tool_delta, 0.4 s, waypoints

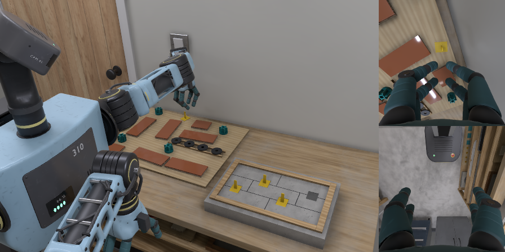R -161 620 526, 0 100 0, 48 0 88, 112, tips 19 -66 131, 19 66 131, -19 66 131, -19 -66 131. L -58 731 1392, 8 100 5, 79 -9 61, 14, tips 19 15 131, 19 -15 131, -19 -15 131, -19 15 131. Base. Camera 832, -4 52 86, 100 7 0

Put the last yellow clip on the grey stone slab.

R500499500500500500500 L522505521498502490499t500500500i500500500m500501500r500499500 B500500499
